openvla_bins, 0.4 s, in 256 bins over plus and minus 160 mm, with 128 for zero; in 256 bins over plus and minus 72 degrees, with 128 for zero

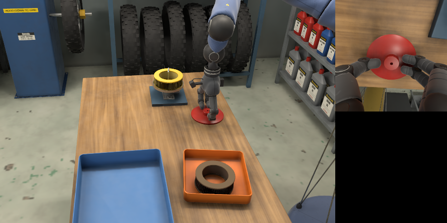R 161 5 1403, -2 82 57, -16 -56 81, 48, tips 0 -36 158, 15 35 160, -15 35 160. Camera 805, 3 -82 -56

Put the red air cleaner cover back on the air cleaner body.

129 128 128 128 128 128 68 128 131 128 128 124 127 128 124 127
